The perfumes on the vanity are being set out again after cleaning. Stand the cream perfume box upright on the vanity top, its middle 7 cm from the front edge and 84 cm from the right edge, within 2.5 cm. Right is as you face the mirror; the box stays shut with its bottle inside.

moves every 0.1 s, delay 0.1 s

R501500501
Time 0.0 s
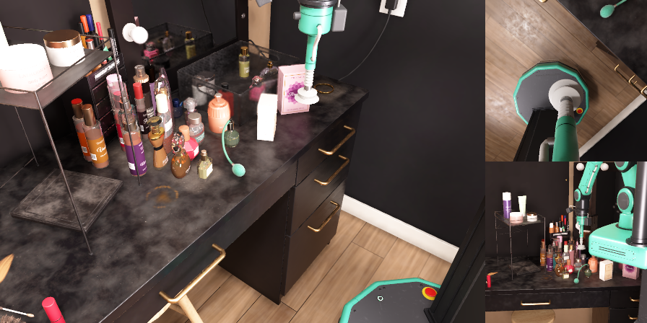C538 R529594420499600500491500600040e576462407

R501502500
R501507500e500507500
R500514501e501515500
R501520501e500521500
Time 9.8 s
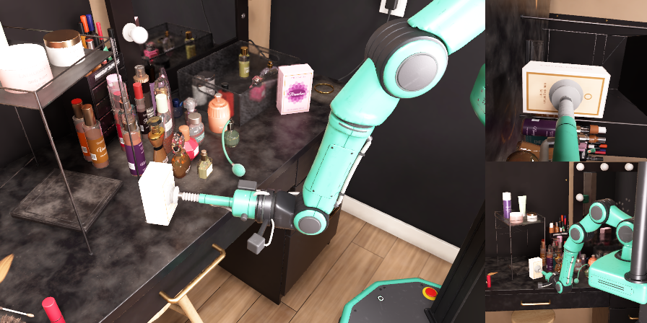C538 R463640402402500521497402483000e556567389

R497515498
R498508499
R499503500
hold
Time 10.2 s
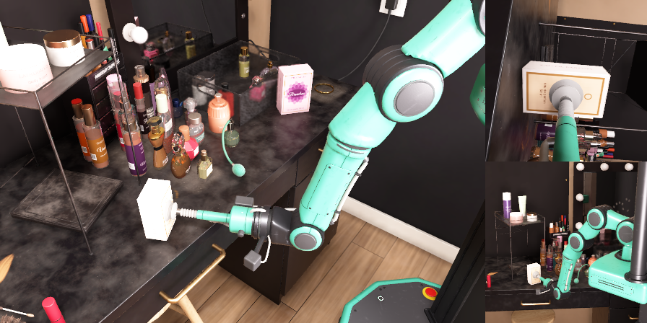C538 R462645400402500521496402483000e557571388

hold
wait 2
R498501501
R497501502
hold
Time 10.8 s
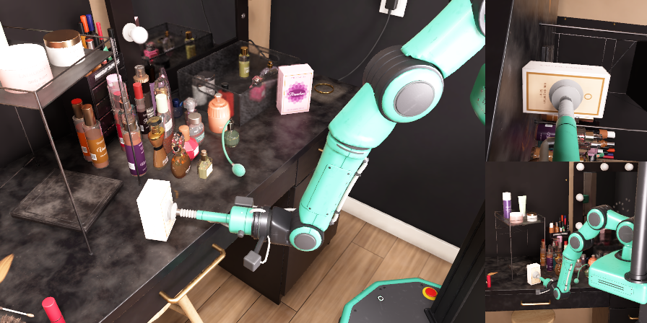C538 R462645401402500521496402483000e557571389

hold
hold
R499502501
R499504501
R499506501
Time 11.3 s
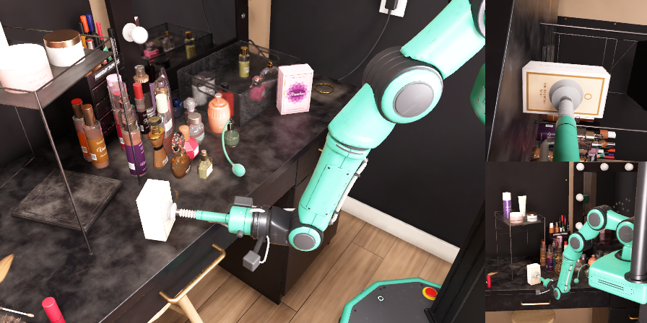C538 R462646401402500521496402483000e557572389

R499506500
R499506500
R499500501
hold
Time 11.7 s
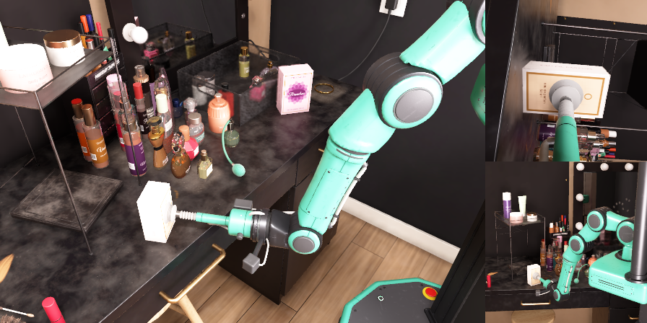C538 R462647401402500521497402483000e557573389

hold
hold
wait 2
R499501500500500500530
hold
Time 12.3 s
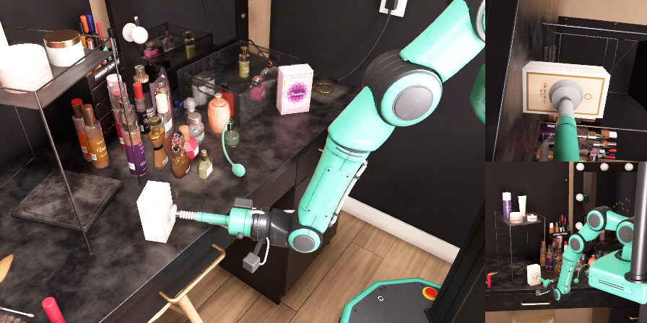C538 R462647401402500521496402483000e557573389

hold
hold
hold
R502498500
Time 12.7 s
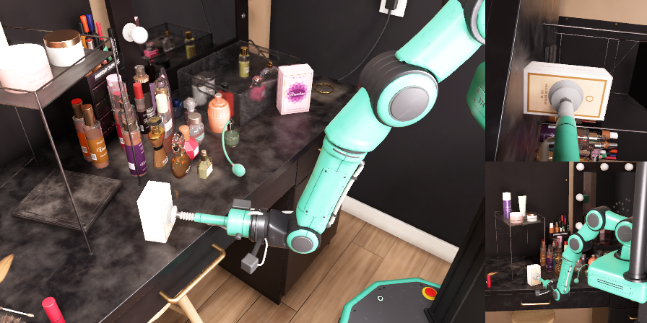C538 R461647401402500521496402483040e557573388

R506498500
R512499499
R523498497
R533495495
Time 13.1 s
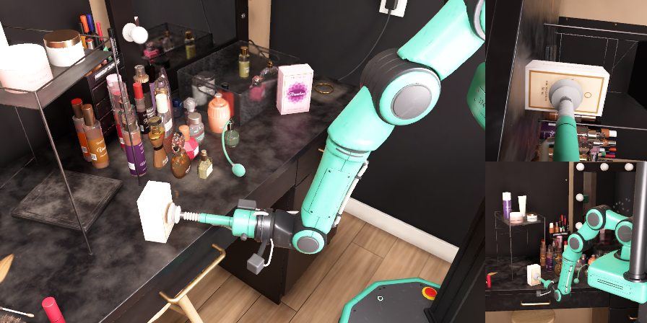C538 R467647400402500521496402483040e558571388

R539492493
R540488493
R535487494
R527489497
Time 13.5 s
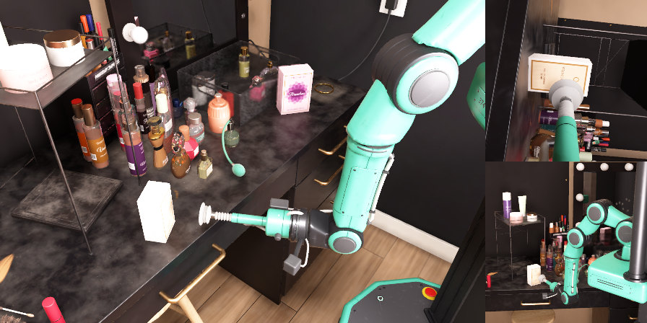C538 R483642396402501521496402483040e560563383

R516492499
R506496500
hold
hold
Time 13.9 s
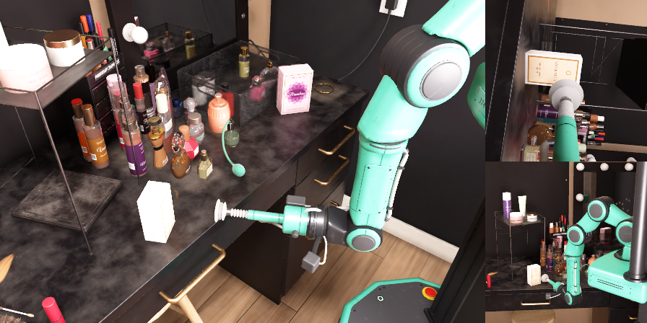C538 R487641395402500521496402483040e561561382

R501499501
hold
hold
hold
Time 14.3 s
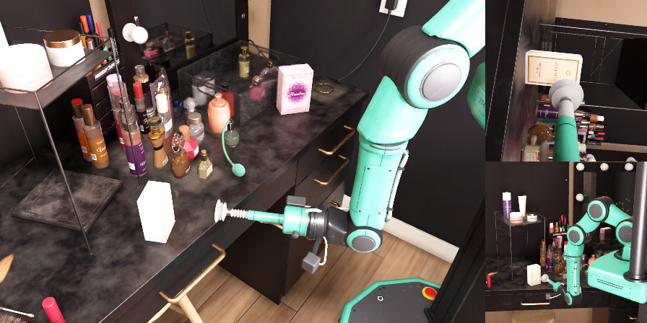C538 R487641395402500521496402483040e561561382

hold
hold
hold
hold
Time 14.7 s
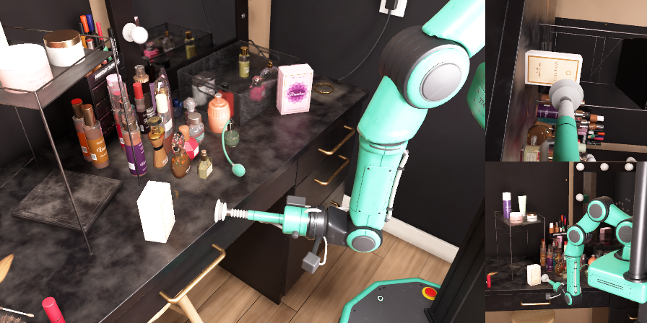C538 R487641395402500521496402483040e561561382

done
